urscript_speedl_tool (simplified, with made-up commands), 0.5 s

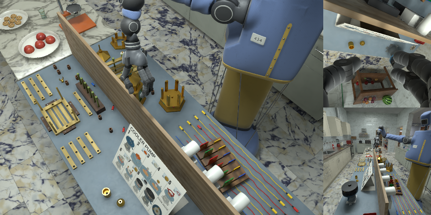R -101 898 692, 7 85 -52, 83 -34 -44, 49, tips 0 -37 177, 15 35 178, -15 35 178. Base. Camera 2202, 0 83 56, 100 0 0

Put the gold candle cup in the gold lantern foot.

speedl(in_tool([-0.017, -0.028, 0.003, -0.02, -0.02, 0.17]), a=5)
rq_move(172)
set_thumb([0.000, 0.000, 0.000])
set_index([0.000, 0.000, 0.000])
set_middle([0.000, 0.000, 0.000])
set_base([0.000, 0.000, 0.000])
